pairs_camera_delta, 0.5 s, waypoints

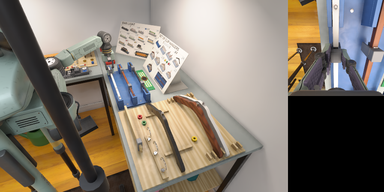R -244 -179 1171, 3 78 63, 94 -23 23, 21. Base. Camera 681, -3 -77 -63

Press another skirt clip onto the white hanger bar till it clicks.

position x=+1 y=+13 z=+11 grip=-21 | base forward=+0 left=+0 turn_left=+0.0
